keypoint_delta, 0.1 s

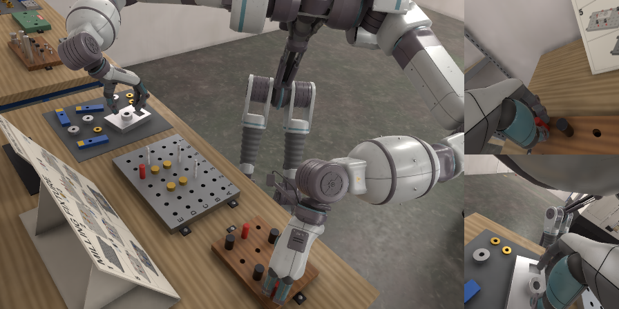R -267 687 1005, 1 100 1, 84 -2 54, 48, tips 21 24 153, 34 92 155, 9 92 154. L 177 709 415, -1 100 -4, 32 4 95, 5, tips 21 -46 153, 34 -72 155, 9 -70 154. Camera 755, 7 64 76, 99 -12 0

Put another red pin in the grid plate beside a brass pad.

R500500500496500497504500502t500500500i500500500m500499500 L500498500498500496501500504t502491497i499506498m500503498
